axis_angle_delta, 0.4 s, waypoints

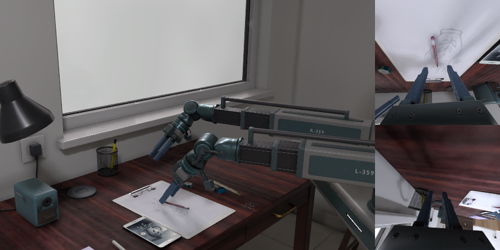R 715 -387 61, 64 32 -70, -57 80 -16, 23. L 655 -92 31, 49 -29 -82, 52 86 0, 50. Camera 626 1094 608, -3 -96 -27, -100 2 1

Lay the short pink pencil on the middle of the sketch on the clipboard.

right position: 0.0 0.0 0.1; rotation: 0.18 -0.98 -0.09 0.3
left position: -0.7 0.3 4.7; rotation: -0.51 -0.86 0.00 16.4
